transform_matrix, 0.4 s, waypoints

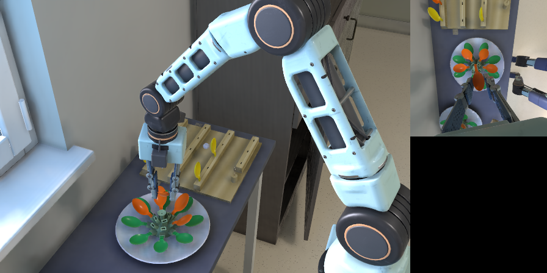R 489 -114 164, 7 -4 -100, -96 -29 -6, 30. Base. Camera 81 586 968, 31 -72 -62, -92 -39 0
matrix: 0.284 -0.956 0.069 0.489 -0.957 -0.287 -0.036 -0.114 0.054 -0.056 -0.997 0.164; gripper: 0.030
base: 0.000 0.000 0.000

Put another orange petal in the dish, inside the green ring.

matrix: 0.511 -0.859 0.037 0.468 -0.857 -0.512 -0.050 -0.064 0.062 -0.006 -0.998 0.116; gripper: 0.029
